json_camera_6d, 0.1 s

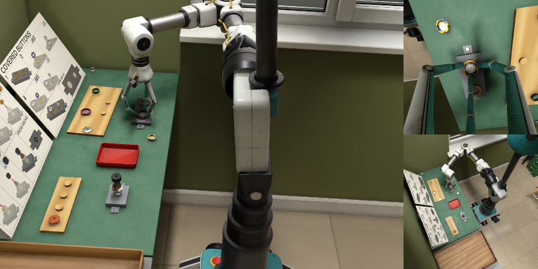R -215 -82 1839, -4 78 62, -74 -44 51, 40, tips 0 -26 199, 23 13 200, -23 13 200. Base. Camera 1120, 4 -78 -62
{"arm": {"position": [-0.215, -0.082, 1.839], "rotation": [-0.669, 0.439, -0.600, -0.742, -0.438, 0.507], "gripper": 0.040, "thumb": [0.000, -0.026, 0.199], "index": [0.023, 0.013, 0.200], "middle": [-0.023, 0.013, 0.200]}, "base": [0.000, 0.000, 0.000]}

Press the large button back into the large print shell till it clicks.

{"arm": {"position": [-0.215, -0.082, 1.839], "rotation": [-0.669, 0.439, -0.600, -0.742, -0.438, 0.507], "gripper": 0.043, "thumb": [0.000, -0.028, 0.199], "index": [0.024, 0.014, 0.200], "middle": [-0.024, 0.014, 0.200]}, "base": [0.000, 0.000, 0.000]}
